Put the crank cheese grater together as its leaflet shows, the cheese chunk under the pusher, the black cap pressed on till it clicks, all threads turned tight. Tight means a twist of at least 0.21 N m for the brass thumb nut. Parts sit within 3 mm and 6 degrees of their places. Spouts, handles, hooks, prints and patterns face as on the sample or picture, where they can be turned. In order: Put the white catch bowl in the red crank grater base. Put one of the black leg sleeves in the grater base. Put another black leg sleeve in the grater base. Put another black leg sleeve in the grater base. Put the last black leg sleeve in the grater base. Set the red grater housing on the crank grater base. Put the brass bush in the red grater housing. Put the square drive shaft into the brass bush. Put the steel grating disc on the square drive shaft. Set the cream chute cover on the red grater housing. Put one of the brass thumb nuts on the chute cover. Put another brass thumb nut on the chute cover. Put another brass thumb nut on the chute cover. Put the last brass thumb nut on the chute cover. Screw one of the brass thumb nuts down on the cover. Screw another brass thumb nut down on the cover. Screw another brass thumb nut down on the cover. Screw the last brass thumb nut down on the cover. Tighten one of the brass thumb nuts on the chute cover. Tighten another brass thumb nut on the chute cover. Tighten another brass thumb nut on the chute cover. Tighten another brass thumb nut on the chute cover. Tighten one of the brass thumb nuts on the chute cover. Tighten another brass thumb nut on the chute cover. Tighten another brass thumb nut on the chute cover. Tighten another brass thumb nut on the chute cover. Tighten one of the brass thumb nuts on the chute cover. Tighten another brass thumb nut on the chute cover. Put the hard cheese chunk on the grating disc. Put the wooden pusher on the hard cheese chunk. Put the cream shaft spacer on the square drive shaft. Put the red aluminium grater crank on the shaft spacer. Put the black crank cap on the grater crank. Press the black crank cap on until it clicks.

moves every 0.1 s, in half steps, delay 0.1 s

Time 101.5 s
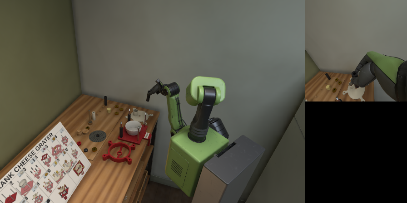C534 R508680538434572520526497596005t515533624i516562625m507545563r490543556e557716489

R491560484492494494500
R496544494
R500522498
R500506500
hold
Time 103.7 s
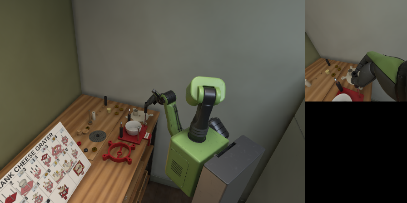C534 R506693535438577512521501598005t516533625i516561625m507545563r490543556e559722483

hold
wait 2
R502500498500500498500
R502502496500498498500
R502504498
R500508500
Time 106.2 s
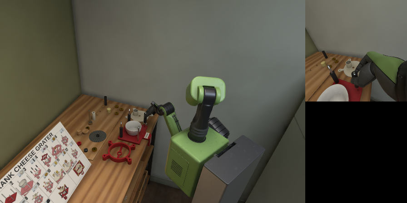C534 R507715534438578511518501598005t516533625i516561625m507545563r490543556e570732470

R500536498
R500526500
R500516500
R500506500500500500500
hold
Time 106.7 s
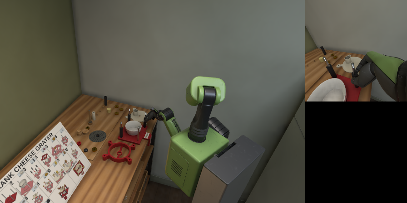C534 R507724534438578510517501598005t515534624i515562625m507545563r490543556e574734465

hold
Rt501506499i501494499
Rt500501500i500500501
Rt500499500i500501500
Rt500497499i500502499
Rt500496500i500503499
Rt500491500i500508500m500500502r500499502
Ri500506500m500499506r500499505
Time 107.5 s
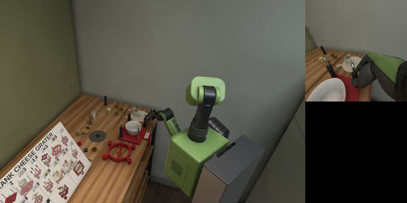C534 R507724534438578510517501598011t515529624i515566625m507545563r490543556e574734465

Rt500495500m500498507r500499505
Rm499499507r500499506
Rm499500505r500499505
R502494500m500501504r500499504
R506482498
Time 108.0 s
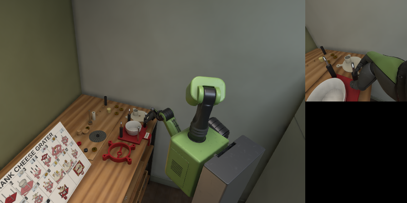C534 R507724534438578510517501598019t515523624i515571625m506543572r490541564e574734465

R514470498500504500500r500500501
R524462497500508500500r500500501
R524448505504508502500
R517430515510508506500
R509414526514508508500
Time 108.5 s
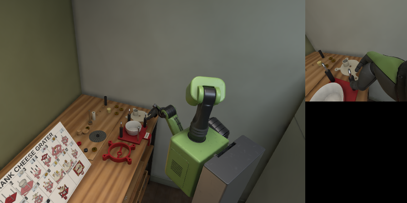C534 R511713535438577516523499597019t515523624i515571625m507544574r490540566e575731472

R503402532516506509500
R501396532516506511500
R505396530516506511500
R509394526518506511500
R511394522518506513500
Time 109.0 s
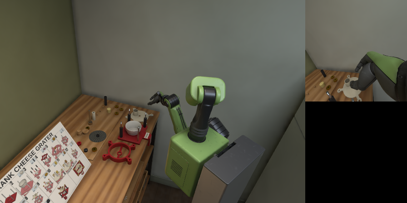C534 R512686543433567530529487595019t515523624i515571625m507544574r490540566e569721487

R515394518516508513500
R516396513516508513500
R520396511518508513500
R524396507518508513500
R528394503516508513500
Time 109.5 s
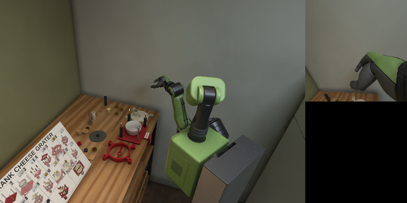C534 R516658548428552545538476589019t515523624i515571625m507544574r490540566e566707500

R530396497516508513500
R532398493516508513500
R536398491517508515500
R540400489517508515500
R542404485517508515500
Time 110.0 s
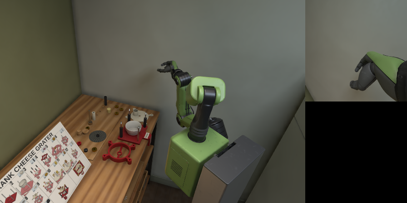C534 R525629547425535557548469582019t515523624i515571625m507544574r490540566e565691510

R545406479517508517500
R547406476517508517500
R547414474517508515500
R543426475514506514500
R537444479510506512500
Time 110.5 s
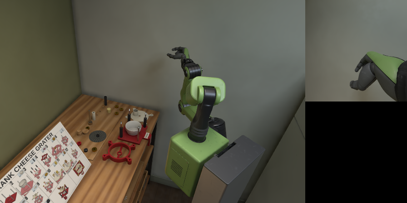C534 R536606542426517565557465574019t515523624i515571625m507544574r490540566e566677515

R527460483506504510500
R518474489504502506500
hold
hold
hold
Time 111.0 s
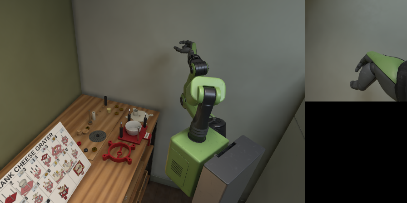C534 R543596538427508568562465570019t515523624i515571625m507544574r490540566e567669517

R500500500
hold
B500500506
B500500516
B500500529
R496500500 B500500541
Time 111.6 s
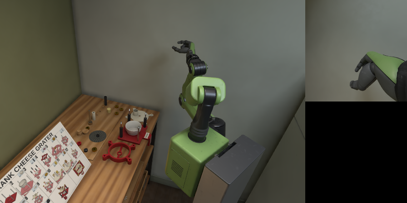C534 R537596538424508565559465573019t515523624i515571625m507544574r490540566e562669518

B500500551
R496500500 B500500560
B500500567
B500500573
R498500498 B500500576
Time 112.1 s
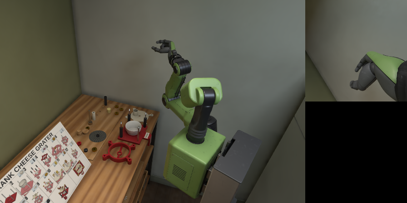C534 R504596529411508546541465585019t515523624i515571625m507544574r490540566e534670515

B500500579
B500500579
B500500578
B500500574
B500500570
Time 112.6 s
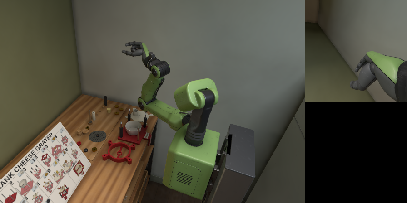C534 R468596507402508518515465593019t515523624i515571625m507544574r490540566e500670502

B500500563
B500500554
B500500544
B500500534
R502498501 B500500522
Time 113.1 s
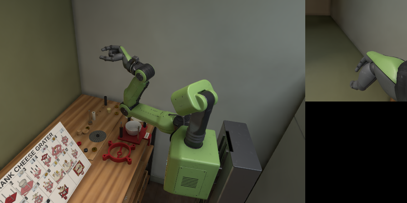C534 R449596489400508501498465594019t515523624i515571625m507544574r490540566e483670491

B500500510
R503500503
hold
hold
hold
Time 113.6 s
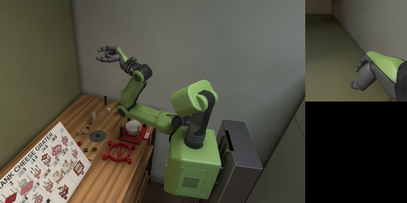C534 R447596486400508498496465594019t515523624i515571625m507544574r490540566e479670488

hold
R489502512497502497500t500498500i500501500
R476506527497504494500
R459512539495506490500
R449518548494506489500
R441526560491508486500
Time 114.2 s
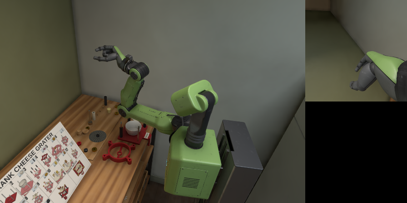C534 R441598492401513501496468595021t515521624i515572625m507544574r490540566e481671490

R437532567489508485500
R438538571489508485500
R441544574492508485500
R447550573492510485500
R450554573491508486500
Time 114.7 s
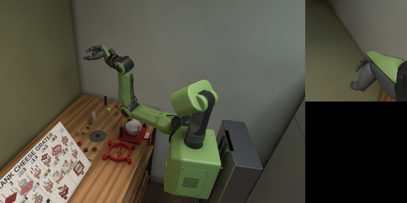C534 R424609511404527506499477597022t515521624i515572625m507544574r490540566e485675493

R455558573492510488500
R458562573492510488500
R464566573491510486500
R470568572491510486500
R475570569492510488500
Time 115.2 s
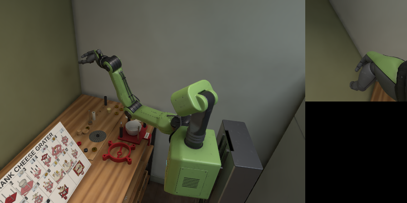C534 R414624528408538510504484599022t515521624i515572625m507544574r490540566e488677496

R479572568492508488500
R484576569494510486500
R489578568494510486500
R493578567494510489500
R498580565494510489500
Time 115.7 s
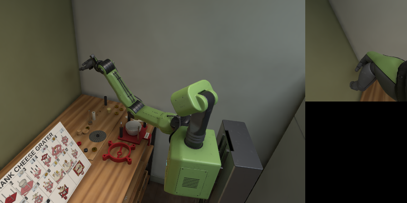C534 R408646549415551515512491599022t515521624i515572625m507544574r490540566e493680499

R505582563494510489500
R509582562494510489500
R513582560494510489500
R519582560494510489500
R524584557494510489500
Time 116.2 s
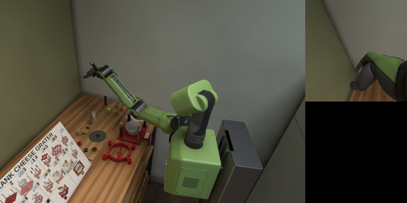C534 R409666564422560518518495598022t515521624i515572625m507544574r490540566e496682501

R527584554494510489500
R531582552494510489500
R537582552494510489500
R539582549494510489500
R545580546495510490500
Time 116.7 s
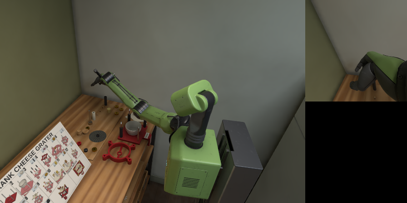C534 R418692581431569521528498596022t515521624i515572625m507544574r490540566e501683504

R549578544495510490500
R550576540495510490500
R546568533495508490500
R537560525497506492500
R522548514
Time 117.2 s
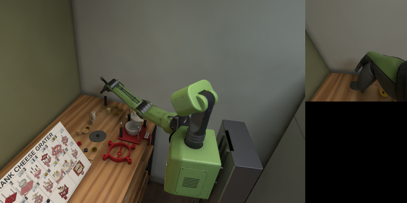C534 R430712592439576523535500594022t515521624i515572625m507544574r490540566e504684506

R510538504
R501520499500500500500
hold
hold
hold
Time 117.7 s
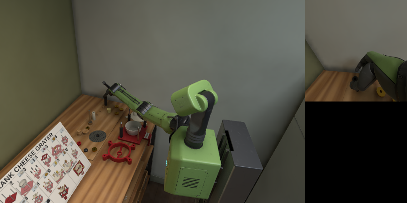C534 R432718593440576523536500593022t515521624i515572625m507544574r490540566e504685505

R500500500
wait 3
R499510499500498500500
R497522500500496500500
R497526500500496500500
R500522500
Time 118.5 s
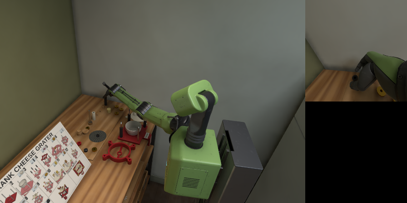C534 R431721593440577522534500594022t515521624i515572625m507544574r490540566e504685505

R501518499500498500500
R501514499
hold
R499502499
hold
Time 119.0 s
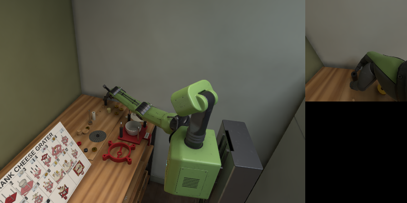C534 R432725593439577521533500594022t515521624i515572625m507544574r490540566e503686504

hold
Rt500504500i499497500
Rt500505500i499496500
Rt500505500i500496500
Rt500504500i500495500
Rt500504500i500495500
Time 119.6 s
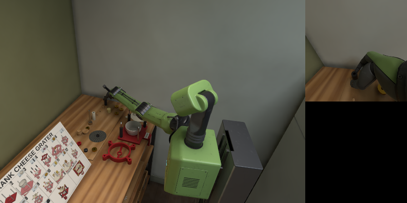C534 R431725593439577521533500594014t515527624i515567625m507544574r490540566e503686504

Rt500504500i500495500
Rt500504500i501495500
Rt500504500i501495500
Rt500500499i500499500
Rt500504499i500495499m499500499r500500499
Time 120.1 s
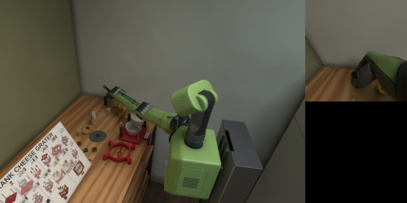C534 R431725593439577521533500594008t515530624i516562626m507544574r490540566e503686504

Rt501509498i501491497m500500497r500500497
Rt501511497i502489496
Rm500500497r500500497
Rt501512497i501489497m500500497r500500497
Ri501489497m500500497
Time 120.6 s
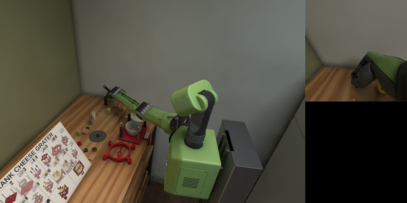C534 R431725593439577521533500594006t515531624i516561625m506544570r490540562e503686504

Rt502511497m500500497r500500497
R500498500m500500497
R500492500m500500497r500501497
R500486500
R500482500500502500500m500500497r500501498
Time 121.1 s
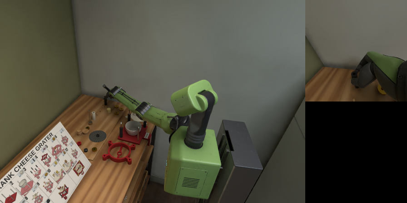C534 R431724593439577521533500594006t515532624i515561625m507544566r490541558e503686505

R501478499
R501470499500502500500
R500464500500502500500m500501499r500501499
R500464500500502500500
R501470499500502500500
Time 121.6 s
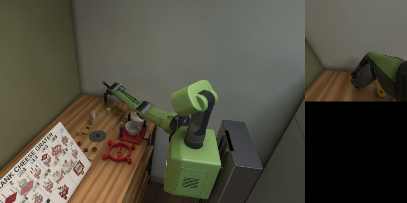C534 R431716593440577523535500594006t515532624i515561625m507545563r490542556e504684505

R501482499
R500494500
hold
hold
hold
hold
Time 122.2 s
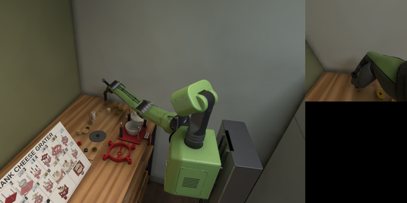C534 R431714593440577523536500593006t515532624i515561625m507545563r490542556e504684506

hold
hold
R499500499
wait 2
R501500499
R501498499
R500490500e500492500
R500480500e500480500
R500470500e500470500
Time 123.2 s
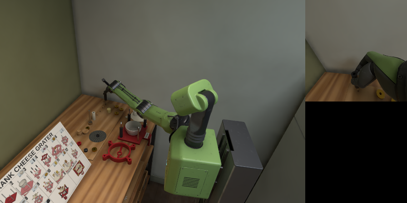C534 R431712593440577523536500593006t515532624i515561625m507545563r490542556e504682506

R501462499e500464500
R501454499e500458500
R500446500e500454500
R500450500e500456500
R499458499e500460500
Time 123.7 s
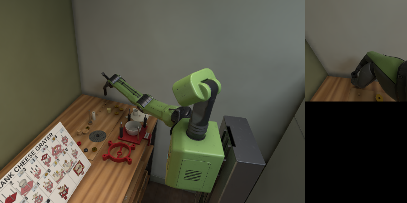C534 R431700593440577523536500593006t515532624i515561625m507545563r490542556e504671506

R500462497e500462500
R501458499e500460500
R500456500e500458500
R500462500e500460500
R500462500e500460500
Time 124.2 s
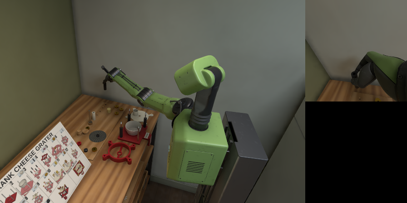C534 R431689593440577523536500593006t515532624i515561625m507545563r490542556e504660506

R501460499e500460500
R501456499e500458500
R501456499e500458500
R500456500e500458500
R500458500e500460500
